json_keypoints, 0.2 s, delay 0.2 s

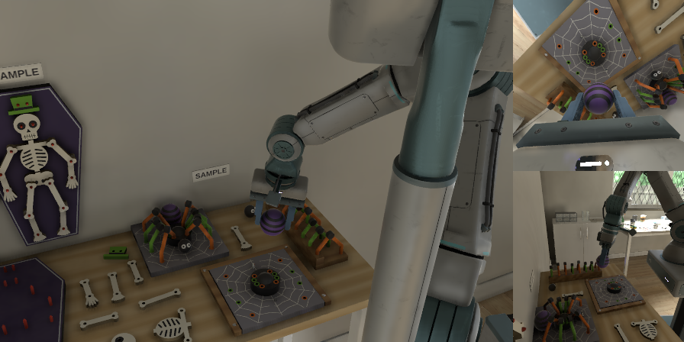R 475 143 150, 18 5 -98, 30 95 10, 53. Base. Camera -430 365 846, 83 -17 -52, -18 -98 2
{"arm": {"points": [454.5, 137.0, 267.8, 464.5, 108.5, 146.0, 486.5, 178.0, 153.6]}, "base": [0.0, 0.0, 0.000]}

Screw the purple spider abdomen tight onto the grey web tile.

{"arm": {"points": [483.0, 179.7, 253.1, 495.8, 151.3, 132.9, 474.3, 211.3, 133.3]}, "base": [-0.2, 0.0, 0.000]}
